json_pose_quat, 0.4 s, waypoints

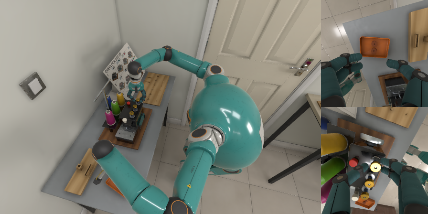R 503 -20 184, 0 0 -100, -91 -41 0, 27, tips 0 -23 146, 12 22 146, -12 22 147. L 422 433 170, 1 1 -100, 98 -21 0, 50, tips 0 34 131, 12 -33 132, -12 -33 132. Base. Camera 179 618 918, 17 -64 -75, -95 -30 4
{"right": {"position": [0.503, -0.020, 0.184], "rotation": [0.000, -0.839, 0.544, -0.001], "gripper": 0.027, "thumb": [0.000, -0.023, 0.146], "index": [0.012, 0.022, 0.146], "middle": [-0.012, 0.022, 0.147]}, "left": {"position": [0.422, 0.433, 0.170], "rotation": [0.001, -0.779, -0.627, -0.004], "gripper": 0.050, "thumb": [0.000, 0.034, 0.131], "index": [0.012, -0.033, 0.132], "middle": [-0.012, -0.033, 0.132]}, "base": [0.000, 0.000, 0.000]}

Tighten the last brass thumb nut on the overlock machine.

{"right": {"position": [0.502, -0.019, 0.185], "rotation": [0.000, -0.973, 0.231, -0.002], "index": [0.012, 0.021, 0.146]}, "left": {"gripper": 0.049, "index": [0.012, -0.033, 0.131], "middle": [-0.012, -0.032, 0.131]}}
